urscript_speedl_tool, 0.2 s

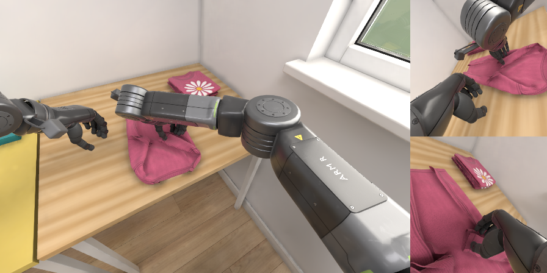R -111 454 436, 0 100 -1, 57 0 82, 26, tips 15 27 124, 21 67 125, 4 68 125, -13 68 122, -28 70 109. L -285 371 326, 2 100 7, -33 7 -94, 29, tips 15 -25 124, 21 -69 125, 4 -69 125, -12 -70 121, -28 -72 110. Base. Camera 480, 2 73 68, 100 -3 0

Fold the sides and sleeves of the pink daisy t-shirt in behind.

speedl(in_tool([-0.001, 0.004, 0.016, 0.00, 0.00, 0.00]), a=5) # right
rq_move(187) # right
set_thumb([0.000, 0.000, 0.000]) # right
set_index([0.000, 0.000, 0.000]) # right
set_middle([0.000, 0.000, 0.000]) # right
set_ring([0.000, 0.000, 0.000]) # right
set_little([0.000, 0.000, 0.000]) # right
speedl(in_tool([0.000, 0.000, 0.000, 0.00, 0.00, 0.00]), a=5) # left
rq_move(177) # left
set_thumb([0.000, 0.000, 0.000]) # left
set_index([0.000, 0.000, 0.000]) # left
set_middle([0.000, 0.000, 0.000]) # left
set_ring([0.000, 0.000, 0.000]) # left
set_little([0.000, 0.000, 0.000]) # left
set_base([0.000, 0.000, 0.00])
